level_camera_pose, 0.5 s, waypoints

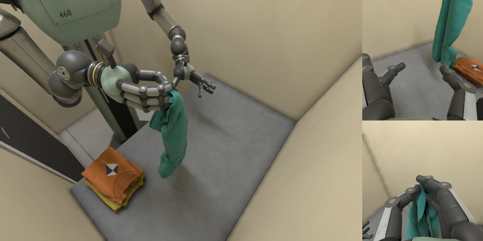R -34 268 256, 94 4 -34, -34 -1 -94, 0, tips 0 -11 144, 23 -4 145, 0 6 149, -23 0 145. L 23 522 487, 17 34 -93, -98 -1 -18, 74, tips 0 47 145, 23 -102 129, 0 -45 147, -23 -103 129. Base. Camera 785, -1 82 57, 100 2 0
R492567314594504466466499406000t500500500i500500500m500500500r500500500 L506631372517534407402499482074t500500500i500500500m500500500r500500500 B500500500

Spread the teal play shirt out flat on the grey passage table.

R490567314594503466466499406000t500505499i500500501m500490496 L505630372517534407402500482075 B499500500
